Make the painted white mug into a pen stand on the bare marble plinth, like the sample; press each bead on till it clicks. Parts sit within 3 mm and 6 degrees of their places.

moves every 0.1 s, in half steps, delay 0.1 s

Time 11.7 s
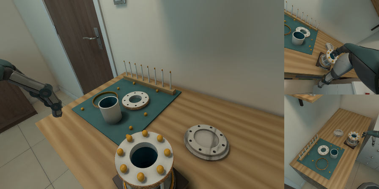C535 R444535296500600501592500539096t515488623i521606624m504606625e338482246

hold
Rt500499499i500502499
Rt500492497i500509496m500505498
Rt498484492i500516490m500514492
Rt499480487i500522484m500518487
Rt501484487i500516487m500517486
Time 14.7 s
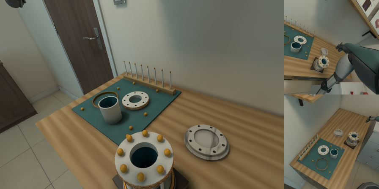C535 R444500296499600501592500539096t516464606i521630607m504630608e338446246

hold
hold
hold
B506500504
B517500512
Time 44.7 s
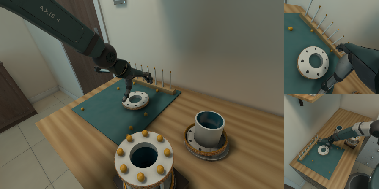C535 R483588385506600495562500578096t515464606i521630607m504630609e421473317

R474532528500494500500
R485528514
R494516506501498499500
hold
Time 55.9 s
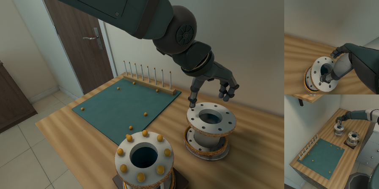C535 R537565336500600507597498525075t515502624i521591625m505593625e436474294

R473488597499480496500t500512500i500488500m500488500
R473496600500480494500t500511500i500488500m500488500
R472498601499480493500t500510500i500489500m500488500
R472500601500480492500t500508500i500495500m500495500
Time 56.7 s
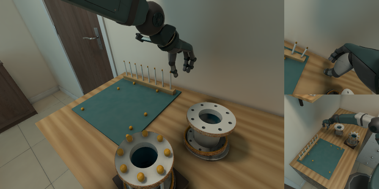C535 R527562378507600507584491553033t515522625i521570625m505570625e433479310

R474508594503484494500
R477516583502486496500i500501500
R481522565502488496500
R488526545502492496500
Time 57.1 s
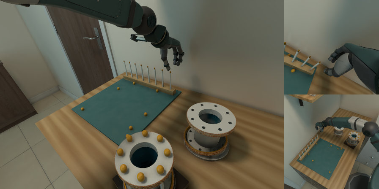C535 R523565397509599508577488562031t515524625i521569625m505570625e433486318

R492526524
R496518510
R497510503
hold
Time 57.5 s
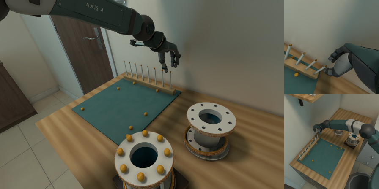C535 R522569401511599509575486564031t515524625i521570625m505570625e434490322

hold
hold
R501514501t500505500i500495500m499495500
R500528503
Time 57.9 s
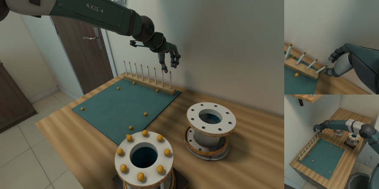C535 R521570401511599509575486564031t515524625i521570625m505570625e434490322

R499530501t500505500i500494500m500495500
R499522501t500505500i500494500m500495500
R500512500t500504500i500494500m500495500
R500504500t500505500i500494500m500495500
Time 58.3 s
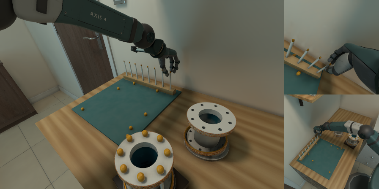C535 R521576402510599509575486564017t515531625i521562626m504563625e435493323

Rt500505500i500494500m500495500
Rt500505500i500494500m500495500
Rt500505500i500494500m500494500
Rt500505500i500495500m500494500
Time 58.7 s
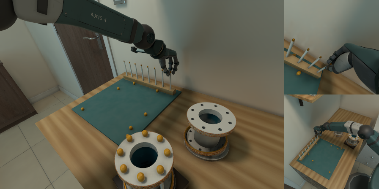C535 R521576402510599509575486564004t515536625i521555626m504557626e435493323

Rt500505500m500495500
Rt500502499i500497499m500499499
hold
hold
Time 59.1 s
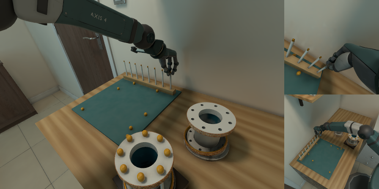C535 R521576402510599509575486564000t516539625i521551626m504554626e435493323

hold
R500496500
R500480500
R500460500
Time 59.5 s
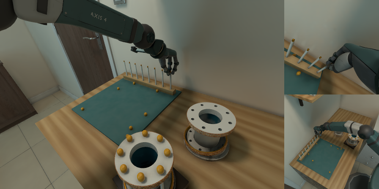C535 R521575402510599509575486564000t515539624i521551626m504554625e435493323

R500448492
R503442480
R510440455500506500500
R515442428500510500500
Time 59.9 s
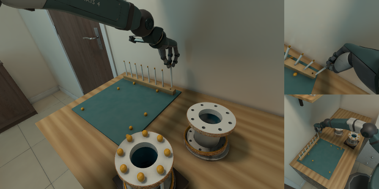C535 R522562397511599509577486563000t515539624i521551626m504554625e432485319

R518448411500512500500
R519456404499514501500
R521462403499514501500
R521464400500514500500
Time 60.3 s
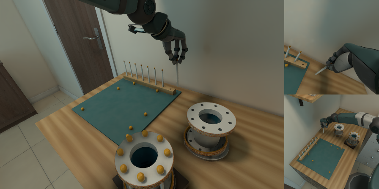C535 R525553380511599508582486556000t515539624i521551626m504554625e430476311

R520464399500514500500
R520464399499516501500
R522464399499516501500
R522466399499516501500
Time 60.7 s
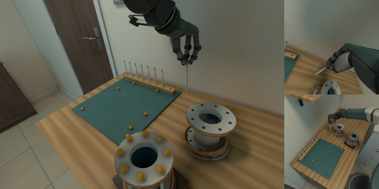C535 R529545359512599507588486546000t515539624i521551626m504554625e426468301

R522470402500516500500
R519476407500514500500
R516490418500512500500
R514502434500510500500
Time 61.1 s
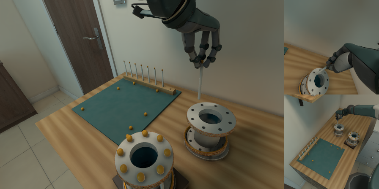C535 R533540337513599505593486535000t515539624i521551626m504554625e423462291

R510516458499506501500
R506520478
R503514492500502500500
R500506497
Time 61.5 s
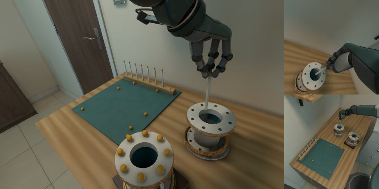C535 R534543331513599504594486532000t515539624i521551626m504554625e424462289

hold
hold
hold
R523502501500502500500
R545506501501504501500
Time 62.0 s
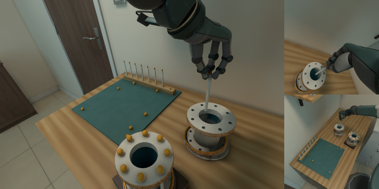C535 R534543331513599505594486532000t515539624i521551626m504554625e424462289

R558512503503506503500
R561510503504506502500
R552508503503506500500
R541508502503504500500
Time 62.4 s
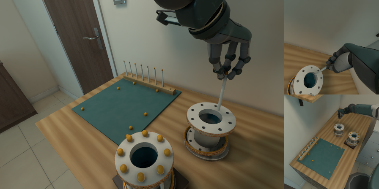C535 R545545331512599506595487528000t515539624i521551626m504554625e432469291

R525510501
R513512499500502500500
R504512499
R500512500
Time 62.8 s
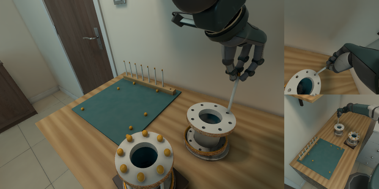C535 R551547331511599507596487526000t515539624i521551626m504554625e438475292

R499512499
R499512499
hold
hold
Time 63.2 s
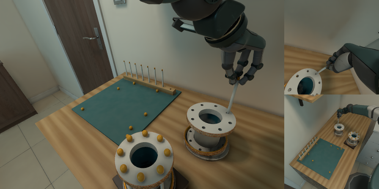C535 R551550331511599507596487525000t515539624i521551626m504554625e438475292

hold
R499520501
R499542501
R500560500
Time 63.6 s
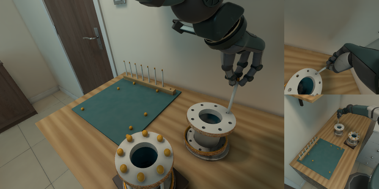C535 R551553331511599507596487526000t515539624i521551626m504554625e439476292

R500568500
R500566500
R500552500
R500538500
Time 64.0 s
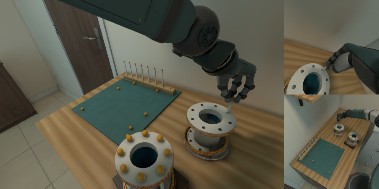C535 R551565331511599507596487526000t515539624i521551626m504554625e442480293

R499526499
R500516500
R500510500
R500510500
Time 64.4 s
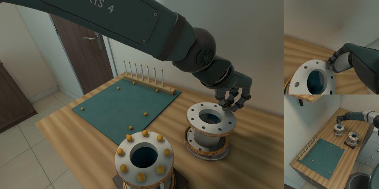C535 R551571331511599507596487525000t515539624i521551626m504554625e443482294

R500510500
hold
hold
hold
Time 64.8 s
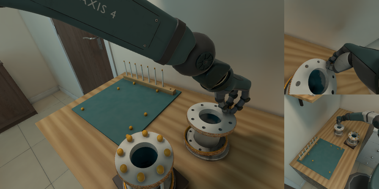C535 R551573331511599507596487525000t515539624i521550626m504554625e444483294

Rt499500500i499500500m501500500
Rt500496500i500506500m500505500
Rt500492500i500512500m500509500
Rt500491500i500516501m500509500
Ri500509500
hold
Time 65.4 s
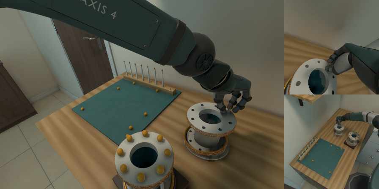C535 R551573331511599507596487525015t515532624i521561626m504562625e444483294

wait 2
R500498500
hold
R500496500
R499496501
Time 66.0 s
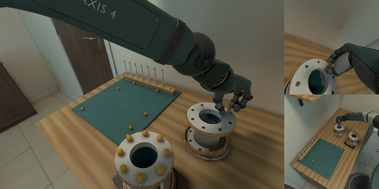C535 R551573331511599507596487525021t515529624i521564625m504564625e444483294

R499496501
R500498500
hold
hold
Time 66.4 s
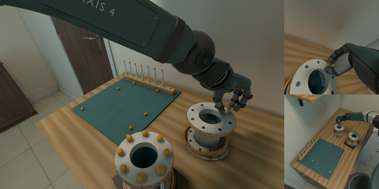C535 R551572331511599507596487526021t515529624i521564625m504564625e444483294

hold
R501500499t500505500i500495500m500495500
hold
R501500499i500495500m500495500
Rt500504500i500495500m500495500
Rt500504500i500495500m500495500
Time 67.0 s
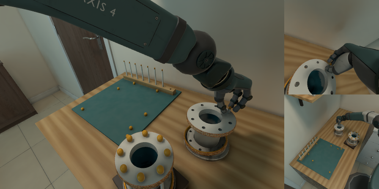C535 R551572331511599507596487525011t515533624i521560625m504560625e444483294

Rt500504500i500494500m500494500
Rt500504500i500494500m500494500
Rt500504500
Rt500501499i500498499m500499499
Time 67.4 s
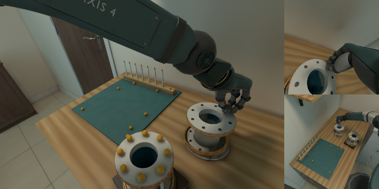C535 R551572331511599507596487525000t516538625i521553626m504553626e444483294

hold
hold
hold
hold
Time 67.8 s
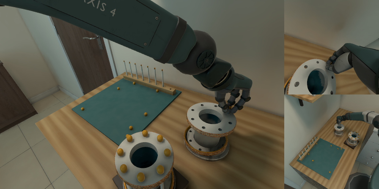C535 R551572331511599507596487525000t516537624i521552625m504553625e444483294

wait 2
R500492500t500501500
R500484500
R500480500
R500482500
R501482501
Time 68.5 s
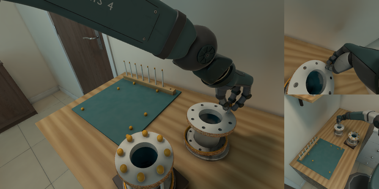C535 R551570331511599507596487525000t516537624i521552625m504553625e443482294

R501484501
R500490500
hold
hold
